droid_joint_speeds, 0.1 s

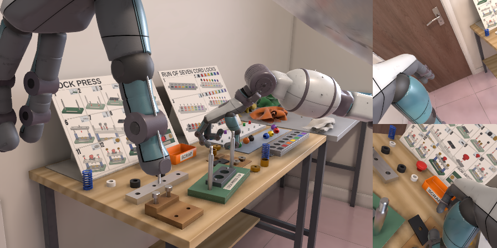R joints 90 61 -46 107 61 -71 26, 790 -343 47, 0 0 -100, 98 20 0, 24, tips 24 28 133, 25 90 135, 9 54 93. L joints 133 85 -64 123 86 -88 37, 598 428 306, 0 0 -100, -100 0 0, 119, tips 22 14 152, 30 -130 154, 6 -130 154. Torso joints 267. Base. Camera 396 625 387, 45 -86 -24, -88 -47 2

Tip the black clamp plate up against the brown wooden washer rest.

[-0.02, -0.01, -0.01, 0.19, -0.44, -0.33, 0.80, 0.80, 0.000, 0.000, 0.000, 0.000, 0.000, 0.000, 0.000, 0.000, 0.000, 0.00, -0.01, 0.00, -0.01, 0.00, 0.00, 0.00, 0.00, 0.000, 0.000, 0.000, 0.000, 0.000, 0.000, 0.000, 0.000, 0.000, -0.002, 0.000, 0.000, 0.00]
